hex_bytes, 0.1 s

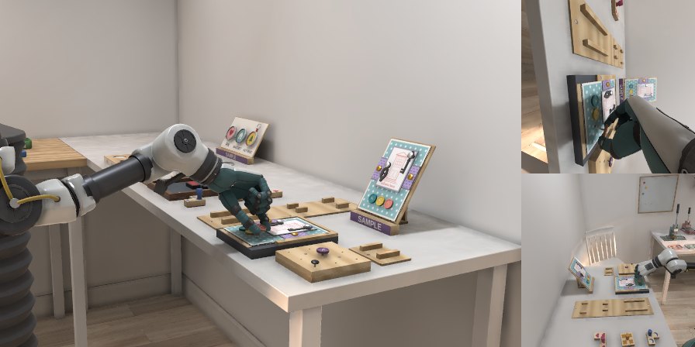R 3 333 1121, 55 75 -36, 54 0 84, 9, tips 15 30 124, 15 63 126, 7 44 70, -10 40 63, -21 39 57. Base. Camera 379, 0 20 98, 100 -1 0

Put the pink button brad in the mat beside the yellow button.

800800800800800800F23800800800800800800800800800800800800800800800800800800
